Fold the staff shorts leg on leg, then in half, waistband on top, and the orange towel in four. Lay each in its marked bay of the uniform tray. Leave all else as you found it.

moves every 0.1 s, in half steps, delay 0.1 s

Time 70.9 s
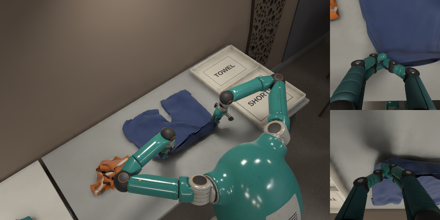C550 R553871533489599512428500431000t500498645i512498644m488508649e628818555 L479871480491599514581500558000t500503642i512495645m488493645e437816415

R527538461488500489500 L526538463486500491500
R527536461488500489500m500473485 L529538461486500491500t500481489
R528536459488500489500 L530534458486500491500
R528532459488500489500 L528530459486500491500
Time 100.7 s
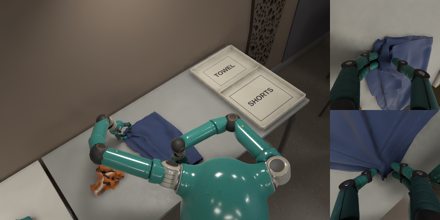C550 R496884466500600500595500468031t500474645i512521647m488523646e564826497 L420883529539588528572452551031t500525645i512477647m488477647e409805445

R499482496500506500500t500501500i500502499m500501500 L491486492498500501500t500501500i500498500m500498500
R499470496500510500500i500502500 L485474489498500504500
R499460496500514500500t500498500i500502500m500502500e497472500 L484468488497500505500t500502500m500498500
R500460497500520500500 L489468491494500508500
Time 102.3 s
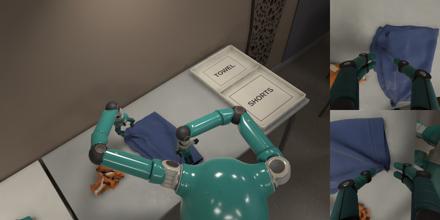C550 R504863470500600500549500413039t500471645i512527647m488527646e571815500 L425866522515598511580482557037t500527645i512474647m488473647e410801442

R512498508499514498500 L517498495495500504500
R507500505500508500500 L510498499
L503500500498502501500
hold
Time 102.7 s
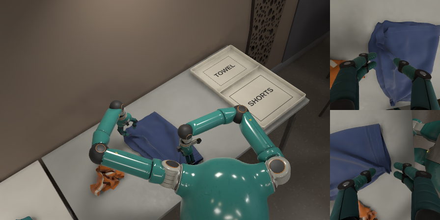C550 R505863471500600500543500410039t500471645i512527647m488527646e573815501 L427866521512599509581485557037t500527645i512474647m488473647e410801443

L500500500500500500500
Lt500502500i500498500m500499500
L498506504498504501500t500504500i500496500m500497500
L496512511497512505500t500502500i500498500m500499500
L495520518497518508500t500507500i500493500m500493500
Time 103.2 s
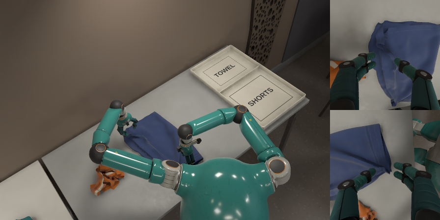C550 R505863471500600500543500410039t500471645i512527647m488527646e573815501 L426867522511599507583487554042t500530645i512471647m488472647e410802445

L492526521495522510500t500501500i500499500m500498500
L490530519494526511500t500509500i500491500m500490500
L492532518495526512500t500501500i500498500m500498500e506516534
L492536515496526511500t500509500i500490500m500491500
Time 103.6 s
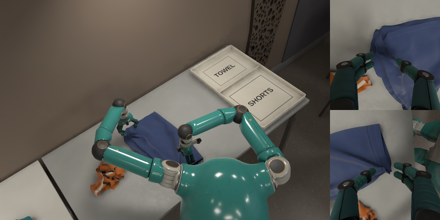C550 R505863471500600500543500410039t500471645i512527647m488527646e573815501 L424873526504600502592496538054t500536645i512465647m488465647e410807452

L494536511498524507500t500501500i500498500m500499500
L492538507498520504500t500507500i500493500m500493500
L494532505500516503500t500502500i500499500m500498500
L494524502500512500500t500505500i500495500m500495500
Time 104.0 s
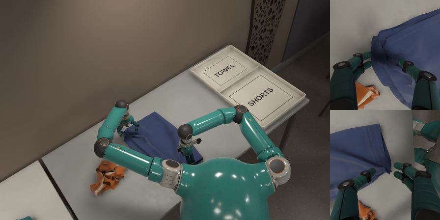C550 R505863471500600500543500410039t500471645i512527647m488527646e573815501 L423881528500600500597500523064t500541646i512460647m488460647e411810456

L496518501500508500500
L497510500500506500500
L500504500
hold
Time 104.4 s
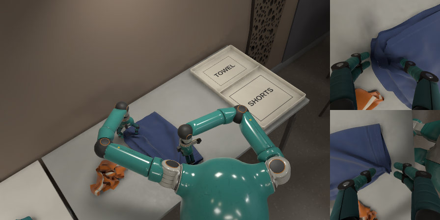C550 R505863471500600500543500410039t500471645i512527647m488527646e573815501 L422883529500600500598500518069t500544645i512457647m488458647e411811456

hold
L494500500
L489500499
L485500498
L480500496
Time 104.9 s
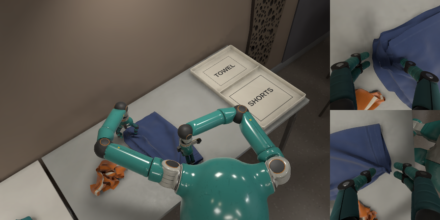C550 R505863471500600500543500410039t500471645i512527647m488527646e573815501 L420883528500600500598500519069t500544645i512457647m488458647e411811456

L478500496
L478500496
L479500497
L479500497
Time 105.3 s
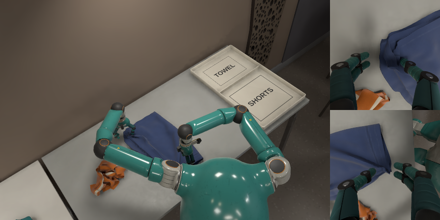C550 R505863471500600500543500410039t500471645i512527647m488527646e573815501 L415883527501600500598499519069t500544645i512457647m488458647e411810454

L479500497
L480500496
L480500496
L478500496
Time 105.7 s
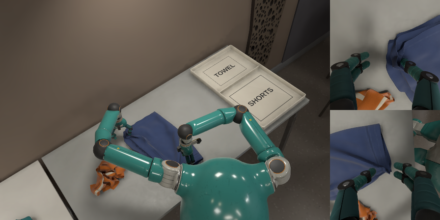C550 R505863471500600500543500410039t500471645i512527647m488527646e573815501 L411883527501600500598499519070t500544646i512457647m488458647e410810453

L478500496
L478502496
L479502497
L479500497
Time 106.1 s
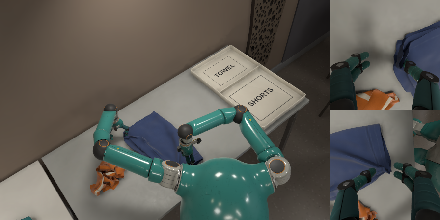C550 R505863471500600500543500410039t500471645i512527647m488527646e573815501 L406884526501600500598499519070t500544646i512457647m488458647e410810453

L479500497
L480500496
L482502495
L483502496
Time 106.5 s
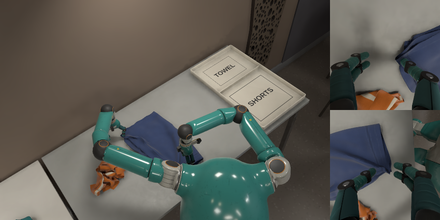C550 R505863471500600500543500410039t500471645i512527647m488527646e573815501 L402884525501600500598499518070t500544646i512457647m488458647e410810452

L487502498
L492500499
hold
hold
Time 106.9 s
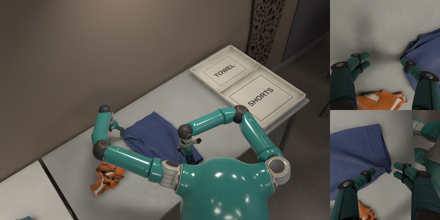C550 R505863471500600500543500410039t500471645i512527647m488527646e573815501 L400884525501600500598499519070t500544646i512457647m488458647e410810452

hold
R515498505500502500500 L502480499501496502500
R532496509500506500500 L503458500500490503500t500499500i500501500m500501500
R550496514500510500500e549492516 L510446499500482503500m500500499
R563498520499512498500e561496518 L519446497500476500500t500498500i500502500m500502500
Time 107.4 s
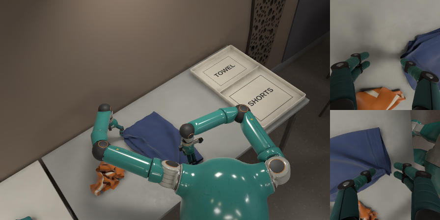C550 R512863473500600500539500408039t500471645i512527647m488527646e579814503 L401876524499600500597501526069t500544646i512457647m488458647e410808451

R567500521499512498500 L533452489500472500500t500496500i500503500m500503500
R565500523499512498500 L549462486500472500500t500497500
R560500522499510498500 L562470483500472500500t500496500i500503500m500503500
R555500520497510500500 L571474480499474498500t500491499i500507499m500507499
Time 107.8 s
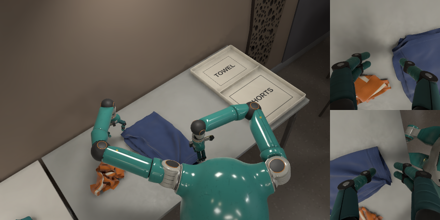C550 R524862477500600499532499405039t500471645i512527647m488527646e593816506 L409868522499600501590501543064t500541646i512460647m488460647e410804447

R551500519497510500500 L575478479500476497500t500498500i500502500m500502500
R547502517499510498500 L578480479500476497500t500494499i500505499m500505499
R543502515497508497500 L579484478499478498500t500502500i500500501m500499500
R540502515497508497500 L576488478499478498500t500499500i500501500m500501500
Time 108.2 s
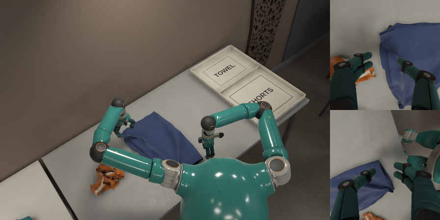C550 R535863481500600498525498403039t500471645i512527647m488527646e605817507 L426864518499600501581500559054t500535645i512464646m488465646e410801445

R537500515499508498500 L576490478499478498500t500501500
R535500512500508500500 L578490479500478500500m500500501
R532502512497508500500 L579492478500478500500t500497500i500503500m500503500
R531502510497508500500i500501500 L579496478499476498500t500498500
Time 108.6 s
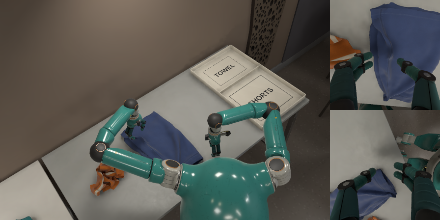C550 R543863484500600496519496402039t500471645i512527647m488527646e614818507 L442861513499600501570501571054t500536645i512465647m488465647e410802446

R529502509498508501500 L579498478499476496500t500496500i500504500m500503500
R526502509500508503500 L578498479499478496500t500499500i500502500
R525502507501506504500 L576500478498478494500t500497500i500503500m500502500e508506530
R527502506501506504500 L578502479496480493500t500500501i500501500m500501500e509502532
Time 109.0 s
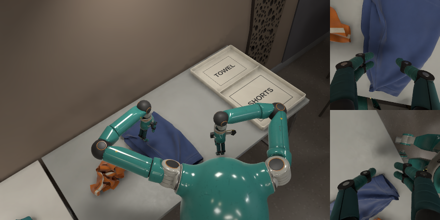C550 R550863486498600496513496401039t500471645i512528647m488527646e622819505 L462861508501600500555500584048t500533645i512468647m488468647e411804452

R527502506501506504500 L579500478496480493500e510506536
R525504507501504507500t500499500m500501500 L579502478496480493500t500501500e510518542
R522504507501504507500 L576502478498480491500e516514542
R522506507501506504500 L576504478498480494500t500499500m500501500
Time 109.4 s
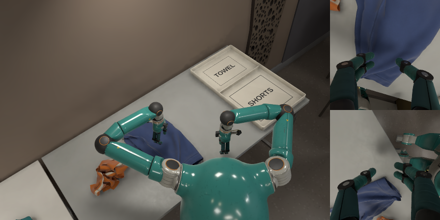C550 R555864487494600496510497401040t500471645i512528647m488528646e631821503 L477861504505600499544499590047t500533646i512469647m488468647e414806461

R522506504501506504500 L579504478498480494500
R521504506501504507500 L578506479496480493500i500501500
R518506505501504507500 L576508478496480493500m500501500
R517506504501504507500 L576508478499480493500t500499500
